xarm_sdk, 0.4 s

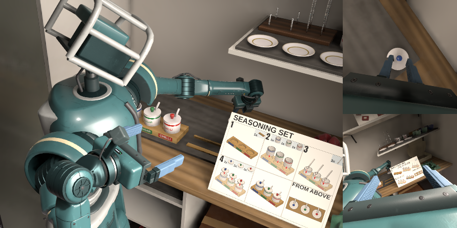R 278 -225 569, 45 88 -15, 88 -47 -11, 110. L 368 734 89, -26 47 -84, 87 50 1, 33. Base. Camera 476 -875 1089, -21 81 -55, 96 28 4
right.set_servo_cartesian([277.6, -225.0, 569.4, -144.6, -79.3, 27.0])
right.set_gripper_position(850)
left.set_servo_cartesian([367.6, 733.6, 89.1, 179.1, -32.7, 120.5])
left.set_gripper_position(253)
base.move(0.0, 0.0, 0.0)

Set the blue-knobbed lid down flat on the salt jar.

right.set_servo_cartesian([277.7, -225.0, 569.4, -144.6, -79.3, 27.1])
left.set_servo_cartesian([366.4, 741.8, 57.1, 178.6, -32.8, 120.8])
base.move(0.2, 0.0, 0.0)
